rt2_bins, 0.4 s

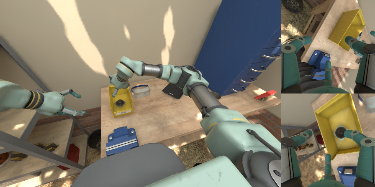R 590 -5 206, 49 27 -83, -68 -48 -56, 88, tips 0 -52 147, 45 26 146, -45 26 146. L 469 202 231, 39 -37 -84, 83 -27 50, 92, tips 0 54 146, 46 -27 147, -47 -27 147. Camera 106 -22 601, 69 -21 -69, -28 -96 0

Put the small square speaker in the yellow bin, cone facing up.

1 128 128 128 128 128 128 98 128 128 128 128 128 128 128 128 128 128 128 128 128 128 128 90 128 128 128 128 128 128 128 128 128
